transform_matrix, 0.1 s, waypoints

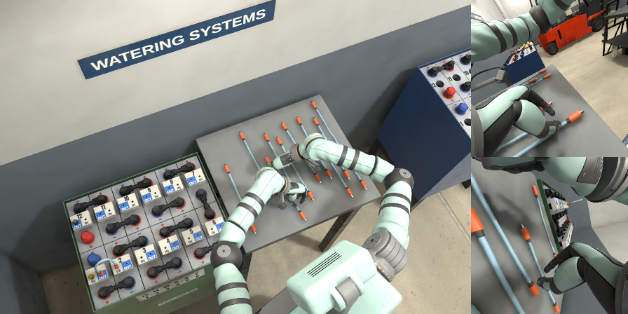R 539 -274 900, 44 -3 -90, 19 98 6, 5, tips 13 27 104, 13 52 105, 5 37 62. L 374 -243 900, -32 7 -94, 16 99 2, 5, tips 12 -27 104, 13 -52 105, 5 -36 62. Base. Camera 94 302 2394, 33 -29 -90, -63 -78 2
right matrix: -0.875 0.195 0.443 0.539 0.202 0.979 -0.031 -0.274 -0.440 0.063 -0.896 0.900; gripper: 0.005; thumb: 0.013 0.027 0.104; index: 0.013 0.052 0.105; middle: 0.005 0.037 0.062
left matrix: -0.932 0.163 -0.323 0.374 0.149 0.987 0.068 -0.243 0.330 0.015 -0.944 0.900; gripper: 0.005; thumb: 0.012 -0.027 0.104; index: 0.013 -0.052 0.105; middle: 0.005 -0.036 0.062
base: 0.000 0.000 0.000

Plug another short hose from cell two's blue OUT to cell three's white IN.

right matrix: -0.875 0.193 0.444 0.539 0.198 0.980 -0.037 -0.276 -0.442 0.056 -0.895 0.894; thumb: 0.013 0.027 0.105; middle: 0.005 0.036 0.062
left matrix: -0.933 0.162 -0.322 0.371 0.148 0.987 0.069 -0.246 0.329 0.017 -0.944 0.894; thumb: 0.013 -0.026 0.104
base: 0.000 -0.001 0.000
